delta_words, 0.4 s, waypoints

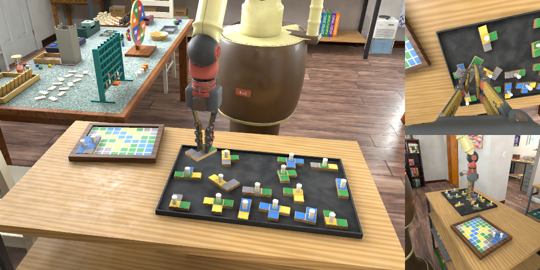R 6 559 900, 1 100 0, 95 -1 -30, 12. Camera 668, 0 51 86, 100 0 0

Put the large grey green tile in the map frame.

R left 150 away 42 cw 21 tipleft 1 close 11
